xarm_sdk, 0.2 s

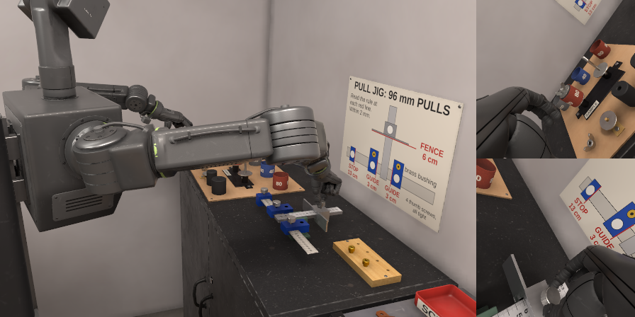R 647 -174 90, 0 0 -100, 98 21 0, 7, tips 9 26 103, 14 53 104, 5 38 52, -9 36 47, -18 35 43. L 513 379 160, 32 12 -94, -90 36 -26, 53, tips 12 -6 104, 20 -72 105, 5 -72 106, -8 -34 56, -18 -33 50. Base. Camera -132 -867 561, 55 77 -33, 81 -58 2
right.set_servo_cartesian([646.6, -173.9, 90.2, 180.0, 0.2, 101.9])
right.set_gripper_position(69)
right.move_thumb(8.6, 26.5, 103.2)
right.move_index(14.3, 53.4, 104.2)
right.move_middle(5.3, 37.8, 52.4)
right.move_ring(-8.8, 36.1, 47.3)
right.move_little(-18.4, 35.3, 42.9)
left.set_servo_cartesian([512.9, 379.5, 160.4, -164.5, 12.8, -108.3])
left.set_gripper_position(564)
left.move_thumb(12.4, -6.1, 104.5)
left.move_index(19.8, -72.2, 105.3)
left.move_middle(5.4, -72.1, 105.6)
left.move_ring(-8.0, -33.7, 55.7)
left.move_little(-17.8, -32.9, 50.2)
base.move(0.0, 0.0, 0.0)

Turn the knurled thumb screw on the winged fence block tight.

right.set_servo_cartesian([646.6, -172.9, 90.5, 179.7, -0.1, 85.4])
right.set_gripper_position(0)
right.move_thumb(19.3, 55.0, 89.5)
right.move_index(17.5, 28.5, 92.6)
right.move_middle(5.3, 37.9, 52.3)
right.move_ring(-9.0, 36.4, 47.2)
right.move_little(-18.1, 35.3, 42.9)
left.set_servo_cartesian([512.9, 379.6, 160.4, -164.5, 12.8, -108.3])
left.move_thumb(12.4, -6.0, 104.5)
left.move_index(19.8, -72.4, 105.3)
left.move_middle(5.4, -72.3, 105.6)
left.move_little(-17.8, -33.1, 49.9)
